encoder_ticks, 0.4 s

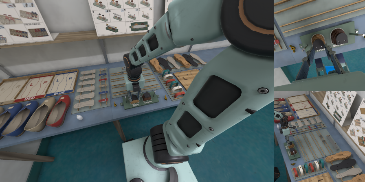R joints -79 -7 -67 135 -10 46 18, 337 44 66, 4 0 -100, 1 -100 0, 41. Torso joints 206. Base. Camera -6 116 552, 62 -16 -77, -25 -97 0
1148,1970,1281,3582,1938,2574,2254,41,206,0,0,2048

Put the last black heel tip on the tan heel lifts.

1147,1973,1279,3583,1940,2571,2251,56,206,0,0,2048
